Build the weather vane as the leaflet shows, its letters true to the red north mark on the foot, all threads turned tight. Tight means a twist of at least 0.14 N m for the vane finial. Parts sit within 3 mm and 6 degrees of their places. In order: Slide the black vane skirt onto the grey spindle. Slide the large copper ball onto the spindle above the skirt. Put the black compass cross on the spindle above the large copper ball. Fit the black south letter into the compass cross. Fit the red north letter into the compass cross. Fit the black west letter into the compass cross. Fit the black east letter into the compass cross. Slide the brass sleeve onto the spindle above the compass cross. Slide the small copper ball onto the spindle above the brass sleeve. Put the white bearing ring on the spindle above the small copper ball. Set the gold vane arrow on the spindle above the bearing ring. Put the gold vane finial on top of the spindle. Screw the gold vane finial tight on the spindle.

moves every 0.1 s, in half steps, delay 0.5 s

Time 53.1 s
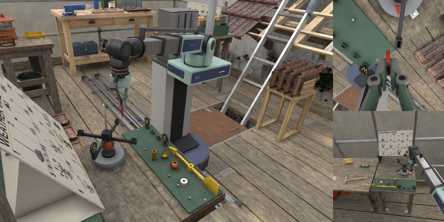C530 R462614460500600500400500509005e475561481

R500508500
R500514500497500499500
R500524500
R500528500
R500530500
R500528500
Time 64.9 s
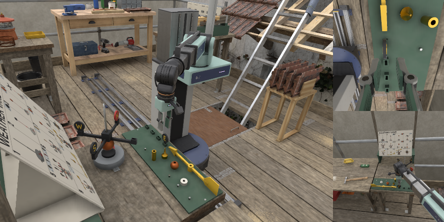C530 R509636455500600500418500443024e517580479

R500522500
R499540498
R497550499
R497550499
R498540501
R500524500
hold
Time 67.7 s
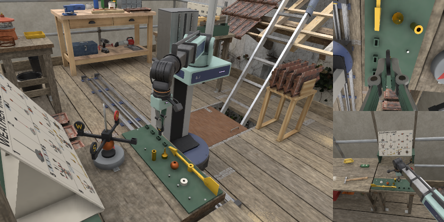C530 R500626447500600500434500425005e508571470

R451494455498464501500
R472510474498478501500
R487514487
hold
R498506501
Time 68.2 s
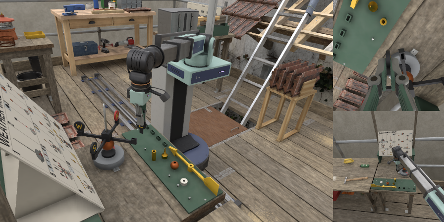C530 R483615430500600500472501404005e492561453

hold
hold
R500500500
R500502500
R500510500499500498500
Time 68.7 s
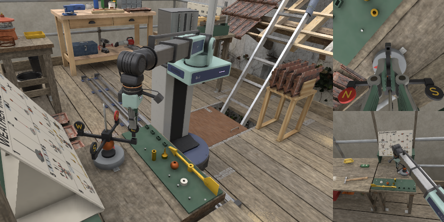C530 R479616427500600500482500402005e489562450

R500518500
R500526500
R500528500
R500528500
R500524500
hold
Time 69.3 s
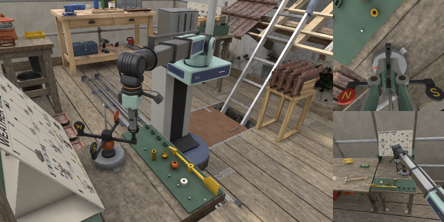C530 R479617427501600500482500402005e489563450

hold
hold
hold
R500500500500500500518
hold
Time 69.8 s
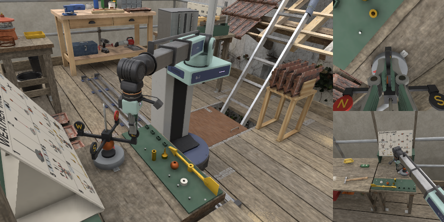C530 R479622427501600499482500402005e489568450

hold
hold
hold
hold
R500480500
R504458501
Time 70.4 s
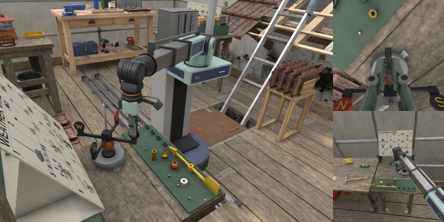C530 R479623427501600499482499402024e489568450

R523440505500502500500
R548440511500506500510
R578470518500510500500
R596514522501512502500
R589564520501512502500
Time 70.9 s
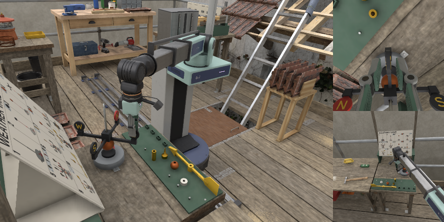C530 R479622427501600499482500402024e489566450

R573602515
R544620511
R523620505502502499500
R509598501
R503570501
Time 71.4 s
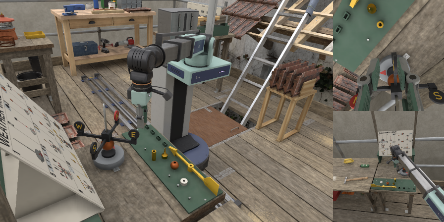C530 R491615430500600499477499403034e501563454

R502540499
hold
R500506500
hold
hold
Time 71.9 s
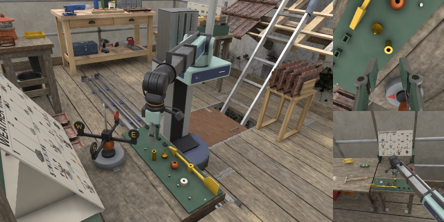C530 R498637431500600500474500404034e506582455

R500510500
R500522500
R500540500
R500550500
R498550501
R498540501
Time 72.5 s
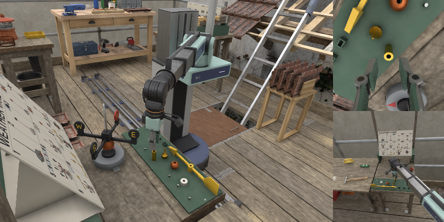C530 R498640431500600500474500404034e506584455

R500526500
R500512500
hold
R500500500498500501466
R500500500
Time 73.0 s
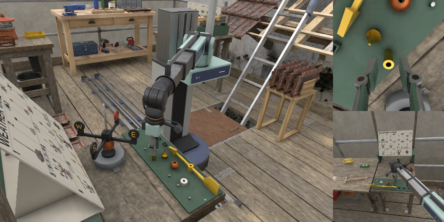C530 R498649431500600500474500404034e506591455

hold
R500500500500500500500
hold
hold
hold
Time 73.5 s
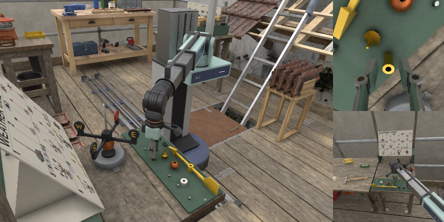C530 R498650431500600500474500404034e506592455

hold
R500482500
R498462501
R487426500
R477396499501502502500
R472368499501502504500
R472354499
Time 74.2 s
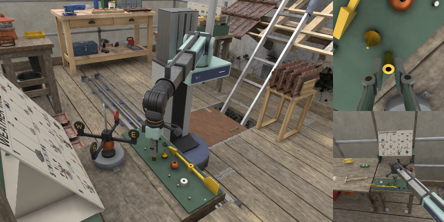C530 R498650431500600500474500404017e506592455

R468348500
R458350501
R437358502500498500500
R417370503
R396382504499498498500
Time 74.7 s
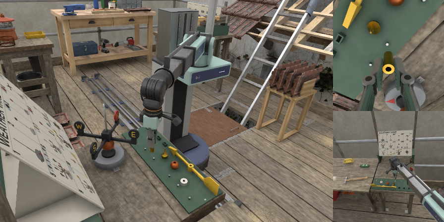C530 R495633431499600500473500404017e504575455

R385390503
R376398502
R374406502499500498500
R380424501
R393444502
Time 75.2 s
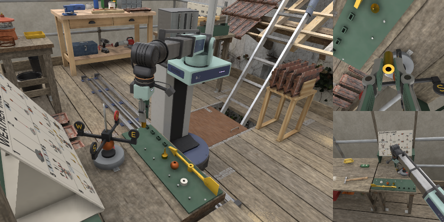C530 R484605431498600500474500404017e492551454

R424474500
R454498501
R479508501
R492508501
hold
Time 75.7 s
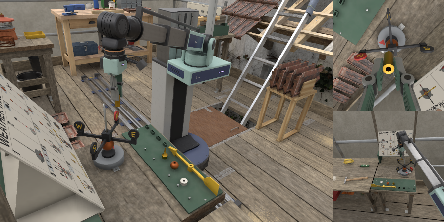C530 R463588432500600500474500403017e474537453

hold
hold
R500508500
R502514499
R502522499
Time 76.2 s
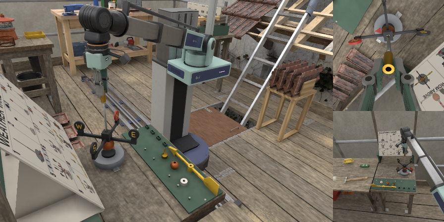C530 R452585432500600500474500403017e465535453

R502528499501500502500
R500534500
R500544500
R500562500
R500580500
R500596500
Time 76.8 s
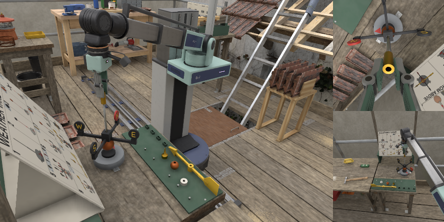C530 R453588432500600500474500403017e465537453

R500604500
R500596500
R500584500
R500562500
R500544500
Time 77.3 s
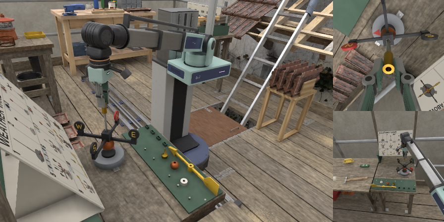C530 R453601432499600500474500403017e466549453

hold
R500512500
hold
hold
hold
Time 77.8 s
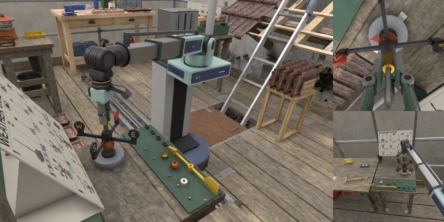C530 R452616432499600500474500403017e466561453

R500502500500500500513
hold
hold
hold
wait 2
R527486493
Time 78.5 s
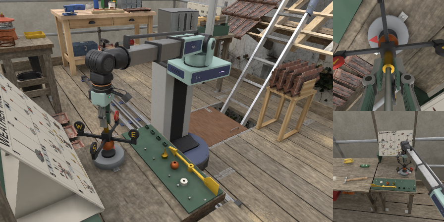C530 R452618432499600500474500403020e466564453

R554476486
R590472478500496500500
R612482475500490500520
R626504474501482497500
R637526475501476497500
R638548477501470497500
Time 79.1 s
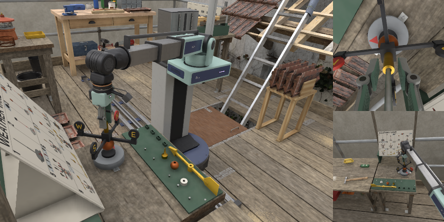C530 R455617431499600500474499403030e468563453

R636564477499466498500
R633574480499464498500
R630580479499462498500
R626586480500462500500
R623586482500462500500
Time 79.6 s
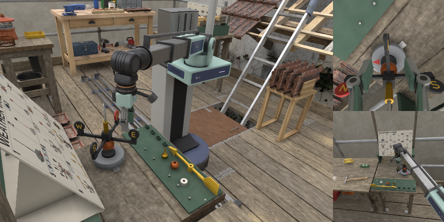C530 R477617427500600500483500401050e485562450

R612586483500466500500
R597582486500470500500
R570570489500478500500
R544552493
R522532497499494498500
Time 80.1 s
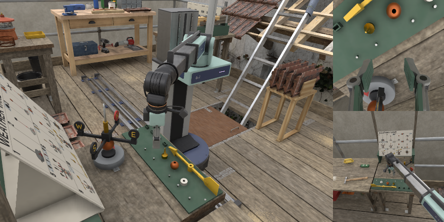C530 R505633422500600500511500401050e512578446

hold
hold
hold
hold
R500510500
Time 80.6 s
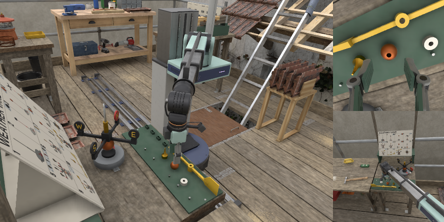C530 R518646420499600501525501403050e523588445

R500522500
R501538502
R501548502
R501548502
R500540500
R500526500
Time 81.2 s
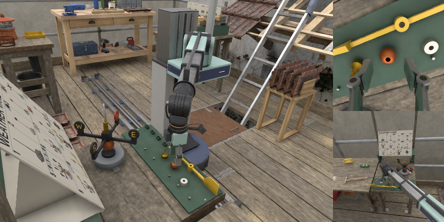C530 R519648420500600500525500403050e524590445

hold
hold
R500500500500500500474
hold
hold
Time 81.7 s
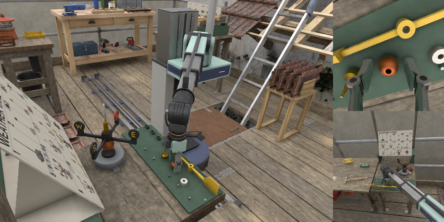C530 R519656420500600500525500403050e524597445

hold
hold
hold
hold
R500500500500500500490
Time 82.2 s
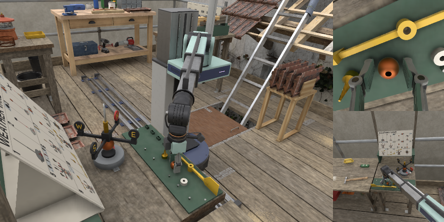C530 R519657420500600500525500403032e524598445

hold
hold
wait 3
R500484500
R496462501
R486426503
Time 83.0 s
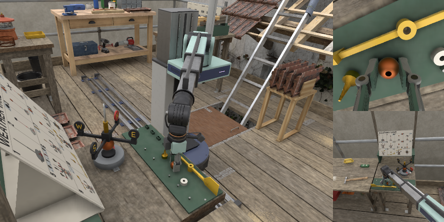C530 R519657420500600500525500403032e524598445

R470398506
R449378507
R433370508
R418370509
R410372509
R401380512
R391388516
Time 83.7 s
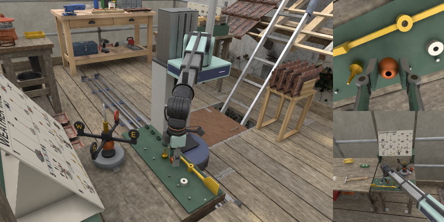C530 R517646421500600500525500403032e521586445

R382396521
R377402523
R374406526
R372410527
R370414527
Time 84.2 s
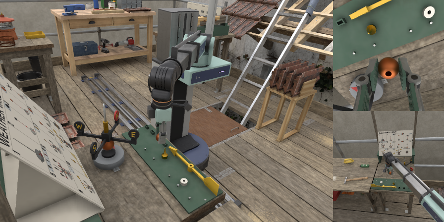C530 R500620423501600500525500403032e505564447

R370420527
R377434525
R391452522
R423478516
R453498510
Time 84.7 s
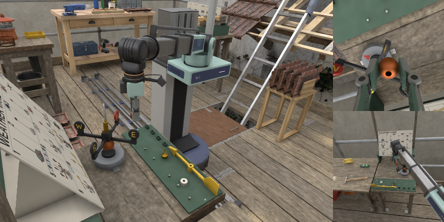C530 R476601427501600500525500403032e483548450

R479508505
hold
hold
hold
hold
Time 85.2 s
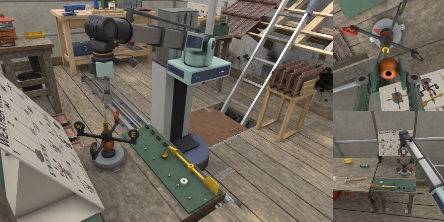C530 R454591431501600500525500403032e466540452

R500508500
R501518502
R501526502
R501534502
R500546500
R500564500
